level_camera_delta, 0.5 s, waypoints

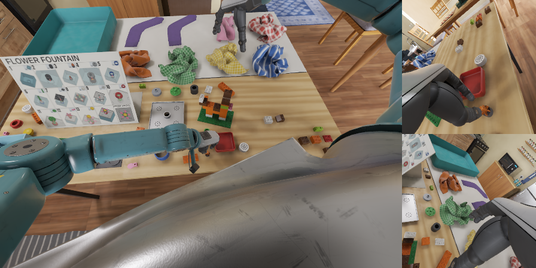R 86 297 482, 0 100 0, -63 0 78, 96, tips 15 -12 123, 21 106 124, 4 106 125. L 29 580 232, 0 100 0, -82 0 -57, 7, tips 15 -31 124, 15 -62 126, 6 -44 74. Base. Camera 644, 0 89 46, 100 0 0

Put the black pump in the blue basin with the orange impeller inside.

R500500500 L500523499500500500501t500500500i500499500m500500501 B500500500
